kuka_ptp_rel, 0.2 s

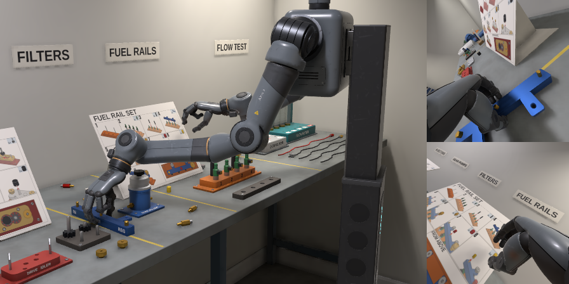R joints 10 61 -53 111 -50 -36 107, 551 -160 186, 61 13 -78, 77 17 62, 30, tips 17 23 124, 26 71 125, 6 70 125, -13 40 67. L joints 14 12 2 69 -24 -71 76, 563 437 24, 0 -1 -100, -34 -94 1, 37, tips 17 -20 124, 26 -75 124, 6 -74 124, -13 -40 66. Torso joints 827. Base. Camera -254 1623 544, 36 -91 -21, -93 -37 0

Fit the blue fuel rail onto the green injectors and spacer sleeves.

R: GRIP(30.8)
L: PTP_REL {A1 0.00, A2 0.03, A3 0.01, A4 -0.14, A5 0.00, A6 0.14, A7 0.05}
L: GRIP(29.3)
L: SET_thumb({thumb_x 0.0, thumb_y -3.8, thumb_z 0.0})
L: SET_index({index_x -0.3, index_y 3.2, index_z 0.0})
L: SET_middle({middle_x 0.0, middle_y 4.2, middle_z 0.0})
